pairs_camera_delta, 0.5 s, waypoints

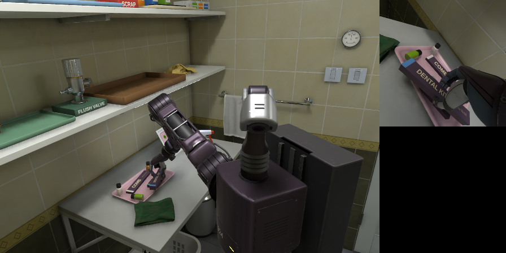R -149 230 1227, 4 93 37, -99 -1 14, 24, tips 13 21 105, 20 58 105, 6 58 105, -8 33 51, -18 33 46. Base. Camera 1564, -4 -93 -37

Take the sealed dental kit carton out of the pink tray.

position x=+64 y=+27 z=-17 rotation rx=+1.0 ry=+19.9 rz=+7.8 grip=-15 thumb thumb_x=+0 thumb_y=+9 thumb_z=-2 index index_x=-1 index_y=-4 index_z=-1 middle middle_x=+0 middle_y=-4 middle_z=-1 ring ring_x=-1 ring_y=+0 ring_z=-2 little little_x=+0 little_y=+1 little_z=-2 | base forward=+0 left=+0 turn_left=+0.0
